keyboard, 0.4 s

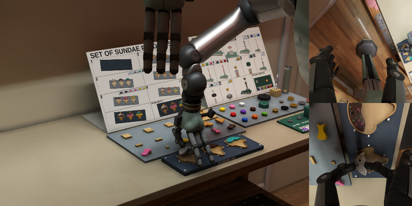R 127 729 1491, -4 100 6, 58 7 -81, 17, tips 0 -19 129, 23 99 132, 0 16 131, -23 96 135. L 23 258 934, 0 100 0, 4 0 100, 126, tips 0 76 145, 23 -74 147, 0 -74 147, -23 -74 147. Base. Camera 765, 1 36 93, 100 -4 0

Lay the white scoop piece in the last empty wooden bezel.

R> f6 x4 L> w1
